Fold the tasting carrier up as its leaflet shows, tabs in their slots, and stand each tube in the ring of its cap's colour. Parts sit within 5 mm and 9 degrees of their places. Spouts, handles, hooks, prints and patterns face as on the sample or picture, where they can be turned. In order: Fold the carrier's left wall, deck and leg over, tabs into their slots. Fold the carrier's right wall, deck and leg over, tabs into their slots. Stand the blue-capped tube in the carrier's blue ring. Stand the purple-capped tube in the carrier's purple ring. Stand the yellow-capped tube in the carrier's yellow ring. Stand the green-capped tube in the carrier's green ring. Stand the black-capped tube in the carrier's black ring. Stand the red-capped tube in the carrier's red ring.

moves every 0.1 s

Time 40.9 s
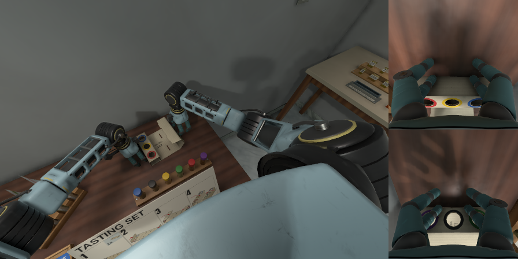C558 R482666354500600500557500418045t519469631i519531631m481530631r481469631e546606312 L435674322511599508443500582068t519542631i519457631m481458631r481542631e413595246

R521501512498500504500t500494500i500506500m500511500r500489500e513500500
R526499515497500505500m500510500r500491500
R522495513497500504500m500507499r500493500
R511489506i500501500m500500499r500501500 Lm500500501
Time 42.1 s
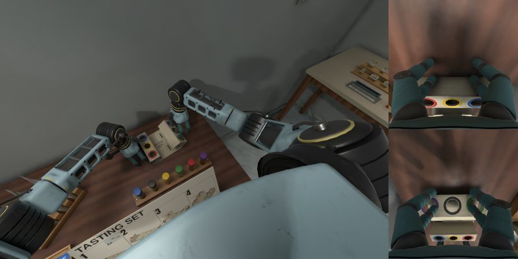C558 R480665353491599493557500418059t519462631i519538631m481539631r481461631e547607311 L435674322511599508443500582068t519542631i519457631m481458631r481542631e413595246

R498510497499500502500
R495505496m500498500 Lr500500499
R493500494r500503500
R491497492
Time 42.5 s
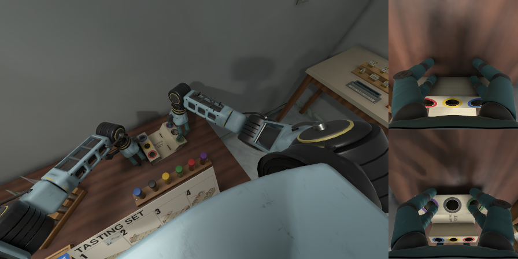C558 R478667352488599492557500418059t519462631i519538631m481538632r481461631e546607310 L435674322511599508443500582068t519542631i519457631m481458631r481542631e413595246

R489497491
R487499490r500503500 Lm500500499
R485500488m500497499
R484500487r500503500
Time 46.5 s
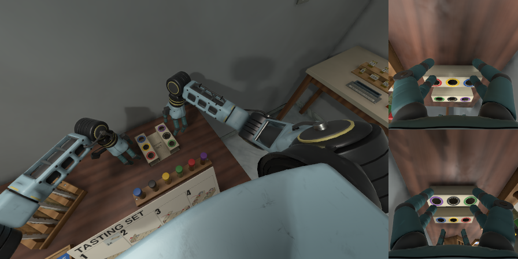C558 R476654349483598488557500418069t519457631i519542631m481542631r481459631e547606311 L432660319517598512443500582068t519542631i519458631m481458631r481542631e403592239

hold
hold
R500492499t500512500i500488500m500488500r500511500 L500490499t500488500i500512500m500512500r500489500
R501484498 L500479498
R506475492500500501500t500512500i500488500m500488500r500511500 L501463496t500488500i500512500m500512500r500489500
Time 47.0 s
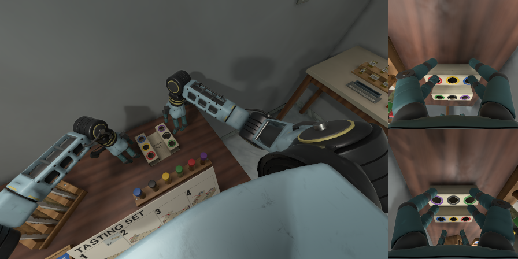C558 R476652349483598488557500418052t519466631i519535631m481534631r481465632e548606311 L432658319517598512443500582051t519533631i519466631m481465631r481535632e402591239

R512473482499501502500t500501500i500498500m500498500r500502500e521495503 L504454491t500495500i500505500m500505500r500495500
R522480469498502503500t500509498i500487497m500487497r500513497e535499496 L513462475501501498500t500496500i500505500m500505500r500494500
R530490459497502503500t500505500i500495500m500495500r500505500 L522477457502502496500t500496499i500506499m500505499r500494499
R535498452497502504500i500496500m500496500r500505500 L528491443503504495500t500491498i500514497m500513497r500486497
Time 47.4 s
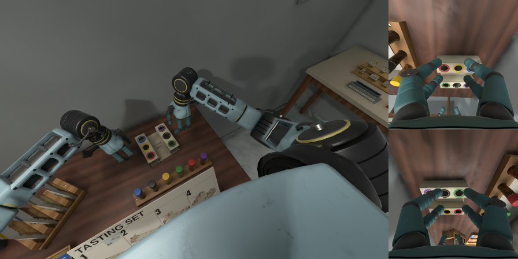C558 R482645341480597487555501417034t519475630i519525630m481524630r481475630e558606310 L435645312519597513443499582037t519527631i519473631m481472631r481528631e396589233

R536500449497502504500t500509498i500486497m500486497r500515497 L530497438503504494500t499500500i500501500m500501500r500499500
R536501449496503504500t500501500i500499500m500499500r500501500 L531499437502504494500t500503501
R535502450496503504500i500502501m500503501e549496468 L531501438502504494500t500504501
R534502453496503504500t500496501r500493501e546492468 L529506443502504495500
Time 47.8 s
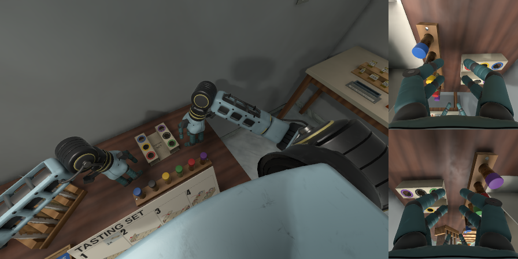C558 R494645325475596485553501415027t519477631i519521630m481521630r481479630e576606301 L445644292525595517447499585035t519526631i519475631m481474631r481526631e390591219

R532501456497502503500e543488469 L525512451502503495500r500501500
R526501464497501502500 L517519467i500499500
R519501473498501502500 L508522484
R510501484 L502517495
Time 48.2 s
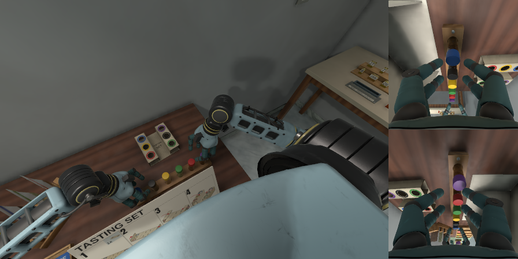C557 R502646313471594483551501414032t519476631i519524631m481524631r481476631e589602292 L452649280529594518449499586036t519526631i519474631m481474631r481527631e389593210

R505500493 L500509499
hold
hold
hold
L499499498t500495500i500505500m500505500r500495500
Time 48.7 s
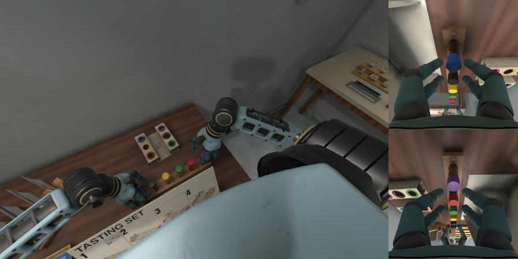C558 R504646310470594483550500414032t519476631i519524631m481524631r481475631e591601290 L452652280530594517449500586036t519526631i519474631m481474631r481527631e390593209

L498499498
R500500499 Lt500495500i500505500r500495500
L499500499t500495500i500505500m500505500r500495500
Lt500495500i500505500m500505500r500495500
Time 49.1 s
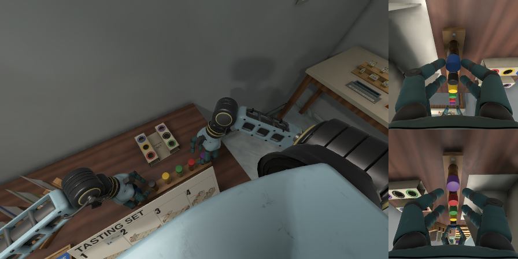C558 R504646310470594483550500414032t519476631i519524631m481524631r481475631e591601290 L451652279530594517449500586025t519520631i519479631m481479631r481521631e390593209

L500498499t500499500i500502500m500501500r500498500
L500491499t500493497i500511496m500509497r500490496
L500481500t500488495i500520492m500517493r500482493
L499469505500499500500t500486494i500522491m500518492r500482492
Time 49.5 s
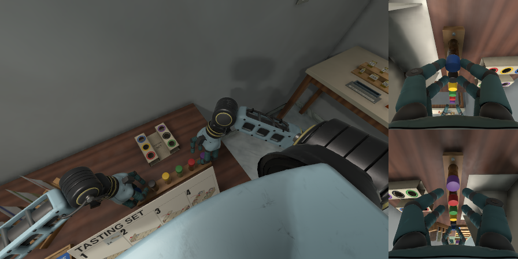C558 R504646310470594483550500414032t519476631i519524631m481524631r481475631e591601290 L451649280530594518449500586021t519518631i519481631m481488628r481511628e389592209

L498463512500498500500t500486495i500522491r500487495
L495470530500494500500t500488496i500520492m500506498r500495498
L492483546500490500500t500489497i500519493m500504499r500496499
L490494559500487500500t500490497i500518494m500503500r500498499
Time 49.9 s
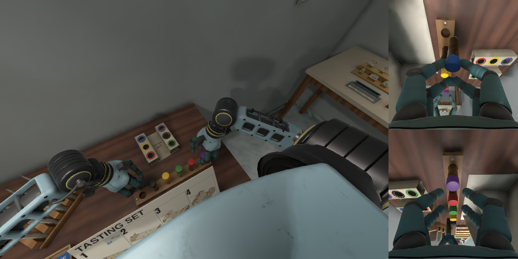C557 R504646310470594483550500414032t519476631i519524631m481524631r481475631e591601290 L450639288528594519444500583020t519518630i519481631m481493627r481506627e389591216

L489499563500486500500t500491497i500516494m500501499r500499499
L489500564500486500500t500492497i500514495m500499500r500501500
L488501563501486500500t500493498i500512496m500498501r500502501
L488500563501486501500t500494498i500511496m500498501r500502501
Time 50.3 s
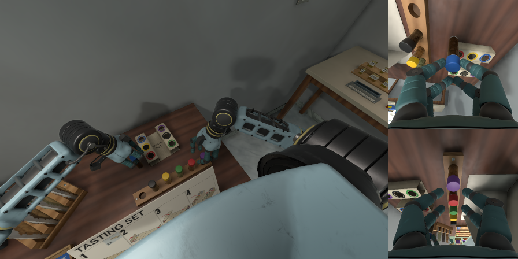C558 R504646310470594483550500414032t519476631i519524631m481524631r481475631e591601290 L446639310526594522432501573021t519518631i519481631m481492627r481507627e396592230

L488501563501486501500
L489500562501486501500
L489500558501487501500
L491500547502489501500
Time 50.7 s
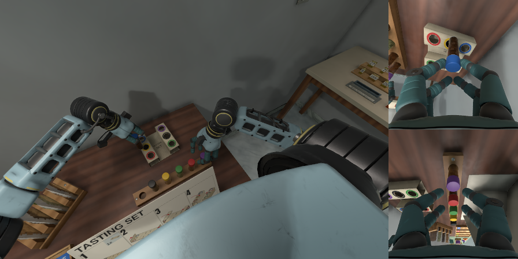C558 R504646310470594483550500414032t519476631i519524631m481524631r481475631e591601290 L442640332521594526421501561021t519518631i519481631m481491628r481508628e405589245

L493500534502492501500t500492498i500513496m500501500r500499500
L495500519
hold
L498500501501499500500
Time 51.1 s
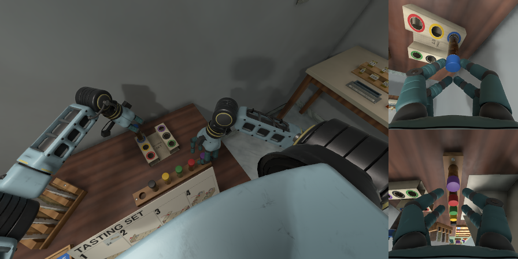C558 R504646310470594483550500414032t519476631i519524631m481524631r481475631e591601290 L440640341519594528417500556021t519518631i519481631m481492628r481508628e410587251

Lt500494498i500511497m500498501r500502501
Lt500495498i500509497m500497501r500503501
L500500499t500496499i500508498m500495502r500505502
R500501499 L499503499i500507498m500496501r500504501
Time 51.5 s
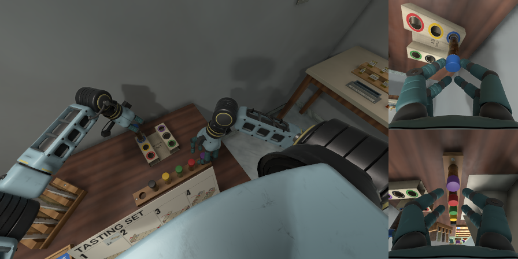C558 R504646310470594483550500414032t519476631i519524631m481524631r481475631e591601290 L439640341519594529417500555021t519518631i519481631m481489629r481510629e410587251

R500504498 L498506498t500494499i500510497m500499500r500501500
R500507498 L498510498t500494498m500501499r500499499
R499509497 L499514498t500493498i500511496m500502499r500497499
R499510498 L499519499t500494498i500510497r500498500
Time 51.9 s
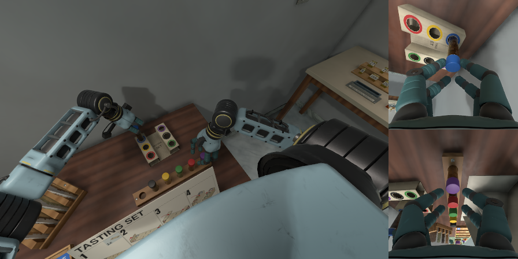C558 R504648310470594483550500414032t519476631i519524631m481524631r481475631e591601289 L439643341519594529417500555021t519518631i519481631m481488629r481511629e411588251

R500510498 L500523499i500511497r500499500
R500509499 L500523498
R500507499 L500520498500499501500
L499512498i500509497m500499500r500501500
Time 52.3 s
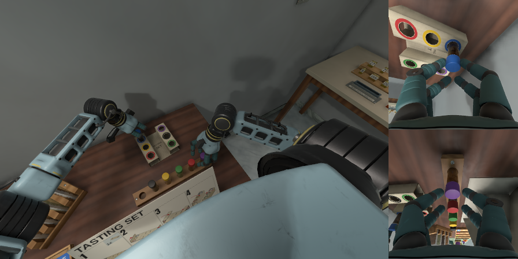C558 R504652310470594483550500414032t519476631i519524631m481524631r481475631e591602289 L439651341519594528417500555021t519518631i519481631m481489628r481510629e413590251

Lt500495498r500502500
hold
Lr500501500
Lt500492498i500513495m500503499r500496499
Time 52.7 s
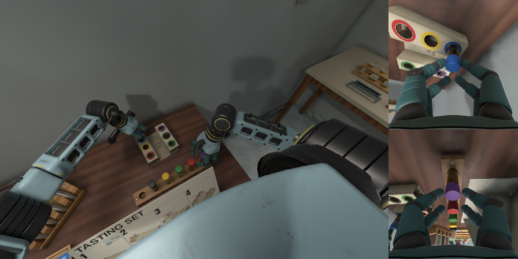C558 R504652310470594483550500414032t519476631i519524631m481524631r481475631e591602289 L439652341518594529416500555021t519519631i519481631m481488628r481511629e413591251

Lt500490497i500516494m500507498r500493497
Lt500489497i500517494r500493497
Rt500504500i500495500m500494500r500504500 Lt500495498i500508497m500502499r500499499
Lt500501500i500499500m500496501r500504502
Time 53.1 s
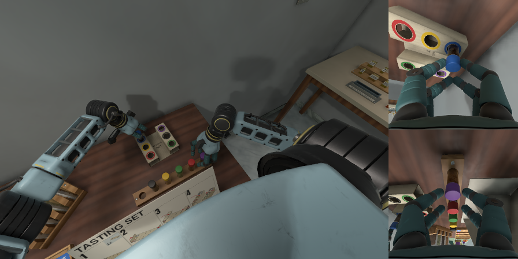C558 R504652310470594483550500414030t519477631i519523631m481523631r481476631e591602289 L439652341518594529416500555021t519518631i519481631m481493627r481507627e413591251

R500498498t500504500i500495500m500494500r500504500 L500493499t500503500i500498500m500494501r500506502
Rt500504500i500496500r500504500 L500485499t500504500i500496500m500492501r500508501
R500494498t500500501i500499499r500502500 L506479491500502500500t500505500i500495500m500490502r500511502
R500486499t500505499i500490497m500491497r500508498 L516479478500506499500i500497500m500491502r500510502
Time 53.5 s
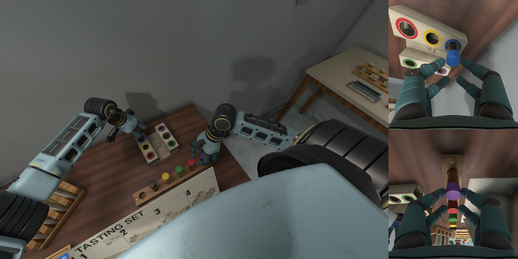C558 R504651310470594483550500414024t519480631i519520632m481518631r481481631e591601289 L439649341518594529417500555029t519523631i519477631m481485629r481515629e412590250

R497475501t500511496i500481493m500483493r500515495e495501508 L526484463500510499500t500502500m500492502r500508502
R492464505500501500500t500514494i500478491m500480491r500518492e489503513 L534492452500513500500r500506501
R481466514500503499500t500513495i500481492m500488494r500512495e476510520 L539498446500515500500m500496501
R467476527500506500500t500513495i500480492m500493497e461516527 L541501444499516500500
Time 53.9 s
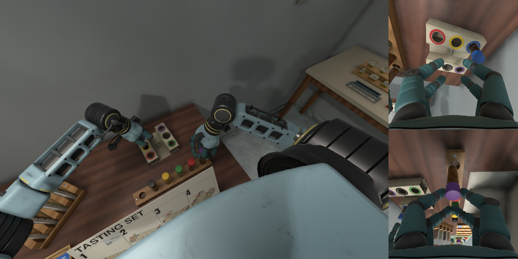C558 R502641312470594483549500413020t519481630i519518631m481504626r481492627e588602292 L450645327522594527424499565033t519525631i519476631m481477630r481523631e406592243

R456490536500508500500t500512496i500481493m500495498r500505498e449519529 L541502444499516499500
R450497541500509500500t500511497i500482494m500496499r500504499e444517529 L541502444499515499500
R449500542500509500500t500510497i500483494m500497499r500503499e442512527 L541502444499515499500
R449500542500509500500i500484494m500498499r500502499e442507525 L541502445499515499500
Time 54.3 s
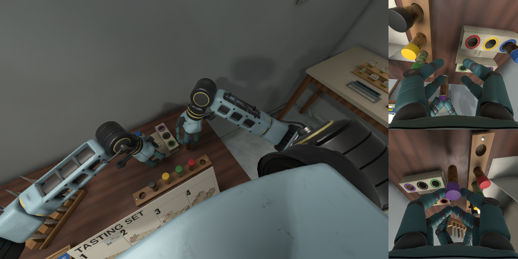C558 R486639325469594485541499409021t519481631i519518631m481505627r481492627e570608302 L464645308526594522437499578033t519525631i519476631m481476631r481524631e403596235

R449500543501510500500t500509497i500486495m500499500r500501500e443502523 L536502451499514500500
R449500543501510501500t500508498i500487496m500501501r500500501e444497521 L528501461499511500500
R449500542502510501500t500507498i500488496r500499501 L519501474500507500500
R451501541502509501500i500489496m500501500 L510500486500504499500
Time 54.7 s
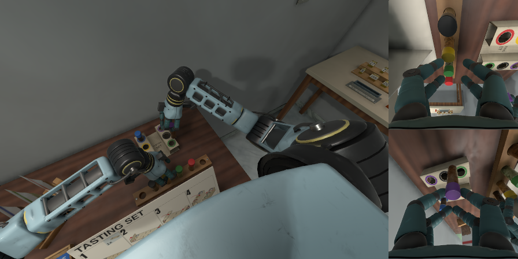C558 R469639340468594488530498405021t519481631i519518631m481506628r481491628e551607310 L474646295528594518448499585033t519525631i519476631m481476631r481524631e403598233

R457501536502508500500t500506499i500490497m500502501r500498501 L504500494
R466501528501507500500i500491497m500503501r500497500
R478500518t500505498m500503501
R489500509t500505499i500493498m500503501r500497501
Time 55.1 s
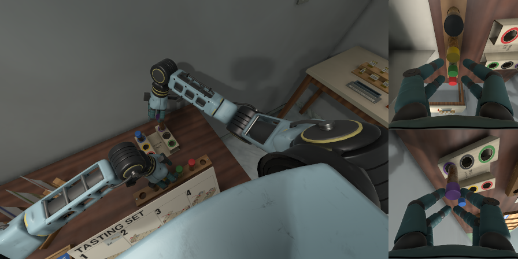C558 R456639351467594491523499403022t519480631i519518631m481508629r481488629e537602314 L476646293530594518449500586033t519525631i519476631m481476631r481524631e403599232

Rt500504499m500503501r500497501
Rt500507498i500490497m500499500r500501500
Rm500498499
hold
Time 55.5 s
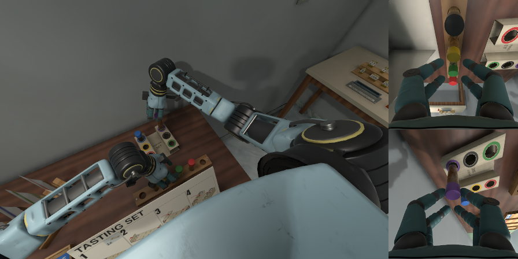C558 R455640352467594492522499402022t519481631i519518631m481509629r481487629e536602315 L476646293530594518449500586033t519525631i519476631m481476631r481524631e403599232

R501501499501501500500 L500501499
R502504500 L501503499
R502508500 L501505499
R502512500500501501500t500506498i500491497m500501500 L501508499
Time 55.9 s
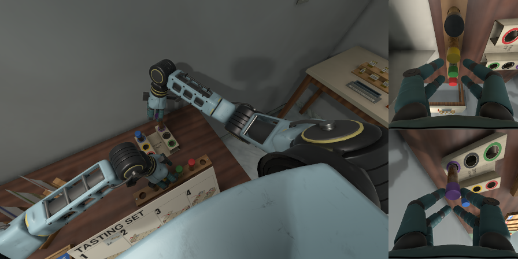C558 R455641352467594493521500402022t519481631i519519631m481508628r481488629e536603314 L476647293530594518449500586033t519525631i519476631m481476631r481524631e403599232

R501516499 L501510499
R501523499 L501511499
R501529499t500506498i500487496m500498499r500502499 L500510500
R500527500t500508498i500484495m500495498r500505498 L500508501
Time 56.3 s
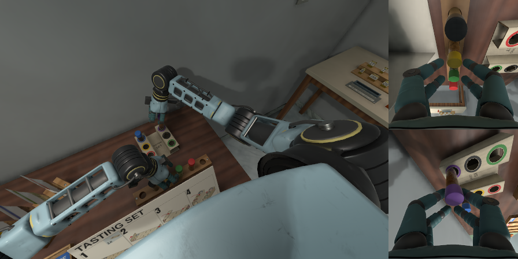C557 R455647353466594493521500402013t518485630i519514630m481508628r481489629e536604313 L476650293530594518449500586033t519525631i519476631m481476631r481524631e404600232

R500518499t500503499i500493498m500498499r500502499 L500505500
Rt500496502i500508503m500510504r500493503
Rm500511504
hold
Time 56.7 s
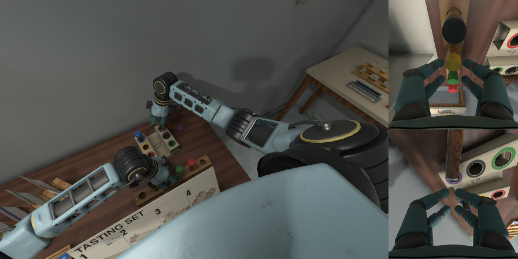C558 R455652352466594493521500402012t518485630i519513630m481513630r481486630e537605312 L476652293530594518449500586033t519525631i519476631m481476631r481524631e404600231

hold
hold
hold
hold
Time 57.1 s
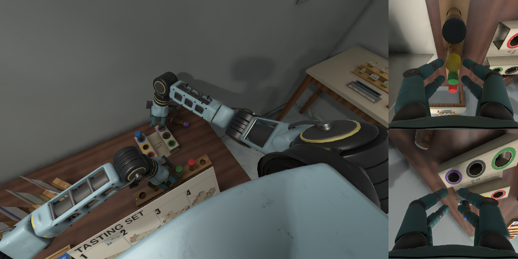C558 R455652352466594493521500402017t518483631i519516631m481517631r481483631e537605312 L476652293530594518449500586033t519525631i519476631m481476631r481524631e404600231

hold
hold
hold
hold
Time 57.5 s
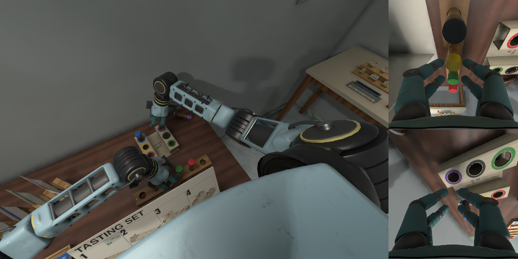C558 R455652352466594493521500402017t518483631i519516631m481517631r481483631e537605312 L476652293530594518449500586033t519525631i519476631m481476631r481524631e404600231

hold
hold
hold
hold
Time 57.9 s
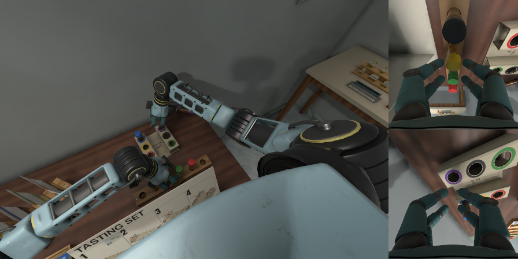C558 R455652352466594493521500402017t518483631i519516631m481517631r481483631e537605312 L476652293530594518449500586033t519525631i519476631m481476631r481524631e404600231

hold
hold
hold
R507501505501502501500t500497500i500503500m500503500r500497500
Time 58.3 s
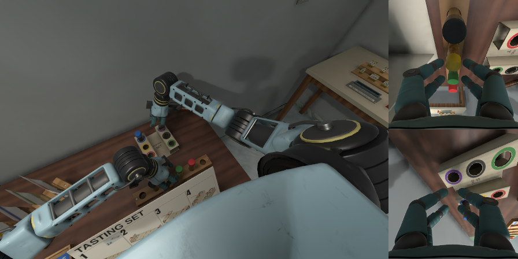C558 R455652352466594493521500402017t518483631i519516631m481517631r481483631e537605312 L476652293530594518449500586033t519525631i519476631m481476631r481524631e404600231

R515504513502504501500t500490500i500510500m500509500r500491500
R527509524503507502500t500491500i500509500m500509500r500491500
R536512533503509503500
R543514540504511504500
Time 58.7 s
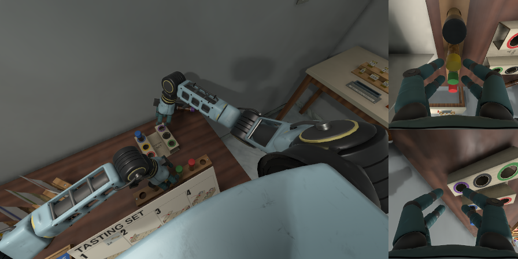C558 R463655360464593498514503401034t518474631i519525631m481525631r481475631e542605312 L476652293530594518449500586033t519525631i519476631m481476631r481524631e404600231

R547515543505512504500
R548515545506512504500
R548516545506512504500
R546515544505512504500
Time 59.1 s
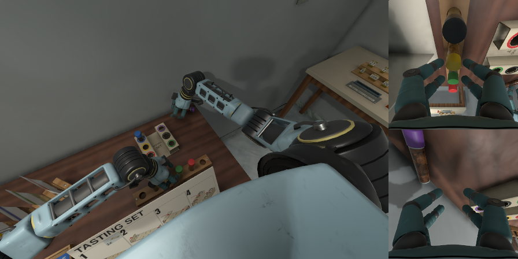C558 R478660375459591508500509400036t518474631i519526631m481526631r481474631e550605313 L476652293530594518449500586033t519525631i519476631m481476631r481524631e404600231

R544515541505512504500
R536511533504510503500
R527508524504508502500
R515504514
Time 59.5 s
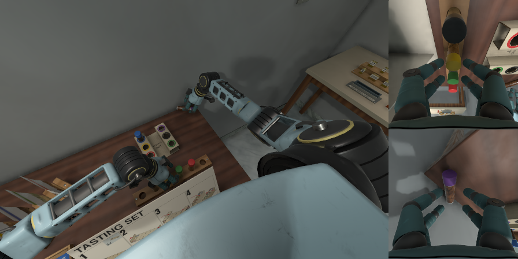C558 R491665388457589517487513402036t518474631i519526631m481526631r481474631e554604313 L476652293530594518449500586033t519525631i519476631m481476631r481524631e404600231

hold
hold
hold
hold
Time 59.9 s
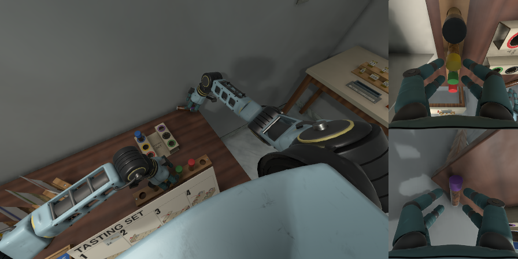C558 R493665390457588519486514402036t518474631i519526631m481526631r481474631e554603314 L476652293530594518449500586033t519525631i519476631m481476631r481524631e404600231

hold
hold
R499498498
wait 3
R499505498500500501500
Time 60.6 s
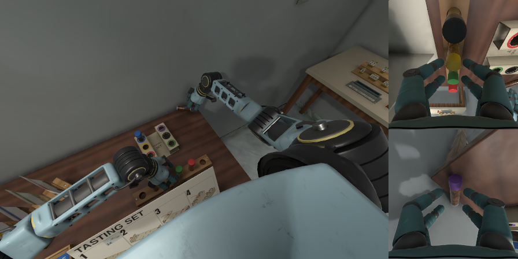C558 R493665390457588519486514402036t518474631i519526631m481526631r481474631e554603314 L476652293530594518449500586033t519525631i519476631m481476631r481524631e404600231

R499511498
R499515497
R499515498
R500510498
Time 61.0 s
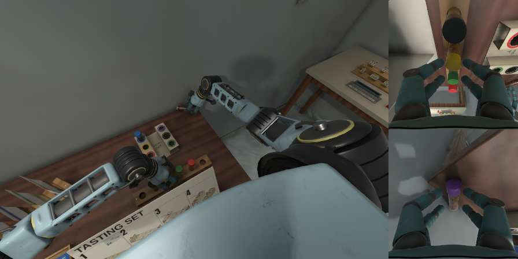C558 R492670389456588519486514402036t518474631i519526631m481526631r481474631e552604313 L476652293530594518449500586033t519525631i519476631m481476631r481524631e404600231

hold
hold
hold
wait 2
Rt500504500i500495500m500495500r500505500
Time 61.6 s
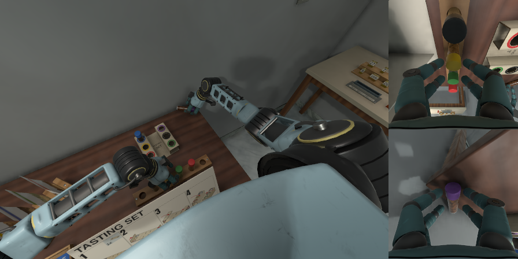C558 R493671389457588519486514402036t518474631i519526631m481526631r481474631e552604313 L476652293530594518449500586033t519525631i519476631m481476631r481524631e404600231

hold
Rt500504500i500495500m500495500r500505500
Rt500504500i500495500m500495500r500505500
Rt500504500i500495500m500495500r500505500
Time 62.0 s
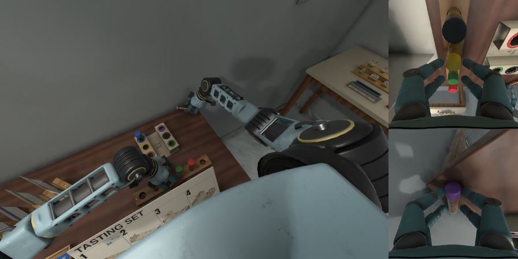C558 R493671389457588519486514402025t518479631i519520631m481521631r481479631e552604313 L476652293530594518449500586033t519525631i519476631m481476631r481524631e404600231

Rt500504500i500495500m500495500r500505500
Rt500499500i500500499m500495500r500505500
Ri500500499m500495500r500505500
Rm500495500r500505500
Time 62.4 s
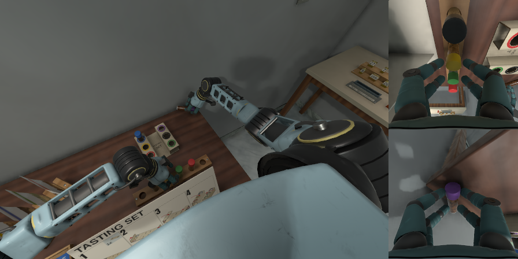C558 R493671389457588519486514402025t518479631i519520631m481515631r481485631e552604313 L476652293530594518449500586033t519525631i519476631m481476631r481524631e404600231

Rm500495500r500505500
Rm500495500r500505500
Rm500495500r500505500
Rm500495500r500505500
